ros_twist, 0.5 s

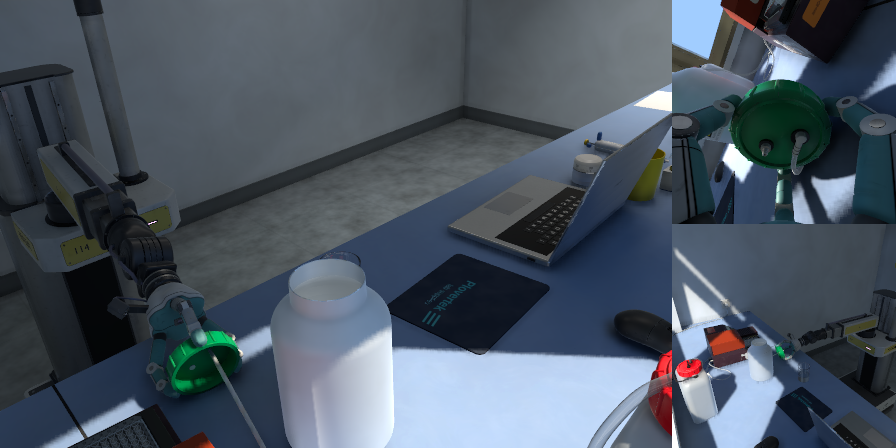R 816 -83 48, 96 -15 -24, -24 4 -97, 90, tips 0 -56 146, 44 26 146, -45 27 146. Camera 1446 -327 593, -69 55 -47, 65 76 -7

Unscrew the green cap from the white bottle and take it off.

twist: {linear: {x: 0.000, y: 0.000, z: -0.001}, angular: {x: 0.00, y: 0.00, z: 0.00}}
gripper: {position: 0.092}
thumb: {thumb_x: 0.000, thumb_y: -0.089, thumb_z: 0.022}
index: {index_x: 0.106, index_y: 0.060, index_z: 0.056}
middle: {middle_x: -0.106, middle_y: 0.063, middle_z: 0.053}
